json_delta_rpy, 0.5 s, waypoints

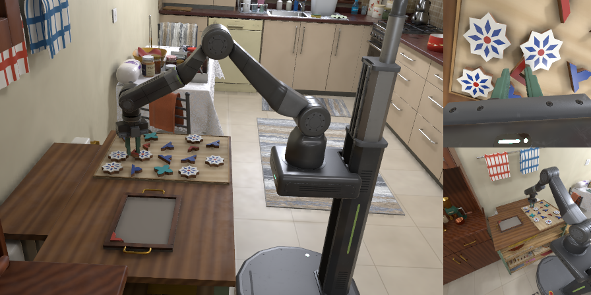R 709 -26 56, 0 0 -100, -90 -44 0, 24. Base. Camera 425 1395 787, -3 -90 -44, -100 1 5

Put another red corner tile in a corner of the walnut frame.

{"arm": {"position": {"x": -55.5, "y": 156.5, "z": 2.3}, "rotation": {"roll": 0.2, "pitch": 0.2, "yaw": 32.9}, "grip": 0.14}}
